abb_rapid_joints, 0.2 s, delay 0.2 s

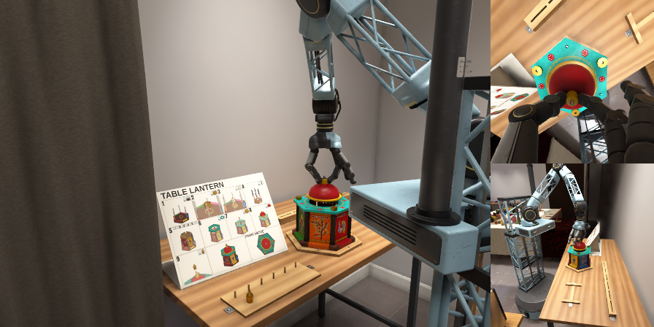R joints -61 40 -64 125 49 48 72, 564 89 1048, -1 -2 -100, -28 -96 2, 16, tips 0 -21 175, 30 95 176, 0 18 177, -30 97 176. Torso joints 601. Base. Camera -551 699 1377, 94 -26 -21, -27 -96 -2
MoveAbsJ [-61.3,39.7,-63.8,124.9,49.2,47.8,71.9], vmax, fine, tool0;
g_MoveTo 15.8;
Set_thumb [0.0,-21.0,175.1];
Set_index [30.3,94.8,176.2];
Set_middle [0.0,18.1,177.1];
Set_ring [-30.3,97.2,175.7];
Set_torso [601.5];
Set_base [0.0,0.0,0.0];

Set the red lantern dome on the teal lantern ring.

MoveAbsJ [-61.0,40.5,-63.5,124.8,50.3,47.7,71.0], vmax, fine, tool0;
g_MoveTo 1.2;
Set_thumb [0.0,-8.1,169.7];
Set_index [30.3,94.5,176.3];
Set_middle [0.0,-2.5,168.5];
Set_ring [-30.3,96.8,175.9];
Set_base [0.1,0.0,0.0];
